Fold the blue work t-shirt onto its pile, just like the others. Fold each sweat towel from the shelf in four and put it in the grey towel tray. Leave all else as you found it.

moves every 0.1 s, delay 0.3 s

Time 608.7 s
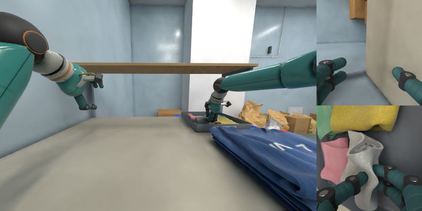C509 R572544405507581558501558419002t500490644i512511646m488509645e588486299 L440506350499544590501590456069t500544645i512458647m488457647e430542257 E494509

R500500498
R500500497
R501501496
R500501496
R500500496
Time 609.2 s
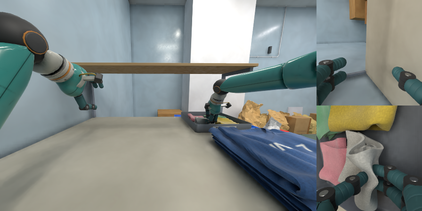C509 R572545405507581559501559419002t500490644i512511646m488509645e589487299 L440507350499544590501590456069t500544645i512458647m488457647e430542257 E494509

Ri500490496
R500500499t500505497i500496498m500498499
Rt500492500i500507500m500508501
Rt500484501i500514500m500516501
Rt500483502i500515501m500516501
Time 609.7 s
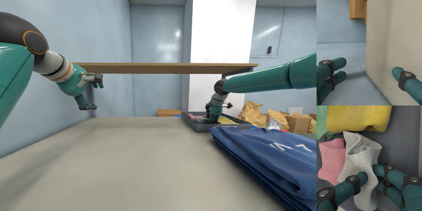C509 R573545403507581559501559419002t500490644i512511646m488509645e591487298 L440507350499544590501590456069t500544645i512458647m488457647e430542257 E494509

hold
Rt500495500i500507500m500507500
Rt500499500i500505500m500505500
hold
R500501500
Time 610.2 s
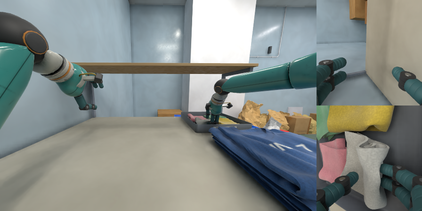C509 R573545403507581558501558419035t500473646i512525647m488525646e591487298 L440507350499544590501590456069t500544645i512458647m488457647e430542257 E494509

R500500501
R500500502m500501500
R500499503i500501500
R500497504i500500501m500499500
R500496504i500498500m500498500
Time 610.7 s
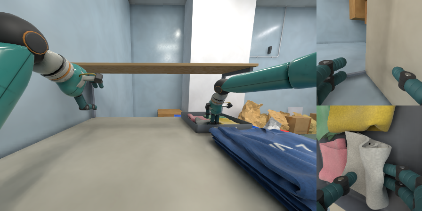C509 R573545403507581558501558419039t500473646i512528646m488528646e590487298 L440507350499544590501590456069t500544645i512458647m488457647e430542257 E494509

R499497504
R499498503i500498500m500498500
R500498503
Ri500499500
R500499498
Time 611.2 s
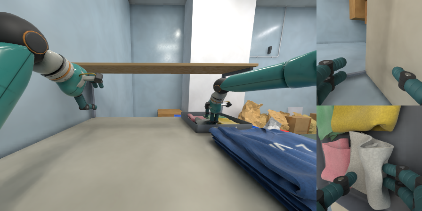C509 R572544405507581558501558419037t500473646i512527647m488527646e588486299 L440507350499544590501590456069t500544645i512458647m488457647e430542257 E494509

R500499495
R501498493
R501496492
R501494490
R500492489
